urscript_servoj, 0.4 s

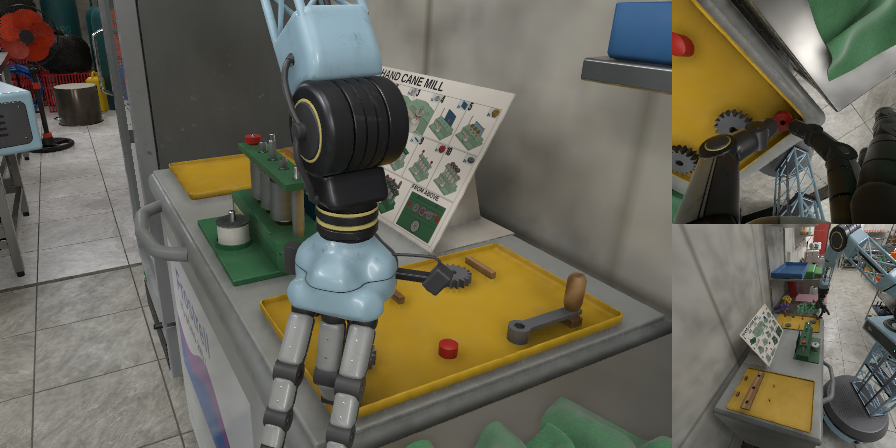R joints 48 52 -29 107 44 33 49, 282 -593 898, 0 1 -100, -91 -42 0, 13, tips 0 -20 175, 30 118 162, 0 16 176, -30 119 162. Torso joints 630. Base. Camera -67 -924 1286, 65 65 -39, 70 -71 0
servoj([0.8299, 0.9092, -0.4992, 1.8672, 0.7733, 0.5762, 0.8637])
rq_move(233)
set_thumb([0.000, -0.020, 0.175])
set_index([0.030, 0.118, 0.162])
set_middle([0.000, 0.016, 0.176])
set_ring([-0.030, 0.119, 0.162])
set_torso([0.630])
set_base([0.000, 0.000, 0.0000])

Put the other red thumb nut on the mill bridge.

servoj([0.8110, 0.9161, -0.5167, 1.8668, 0.7988, 0.5848, 0.9394])
rq_move(255)
set_thumb([0.000, -0.015, 0.173])
set_index([0.030, 0.109, 0.169])
set_middle([0.000, 0.007, 0.174])
set_ring([-0.030, 0.106, 0.171])
set_base([0.000, 0.000, 0.0002])
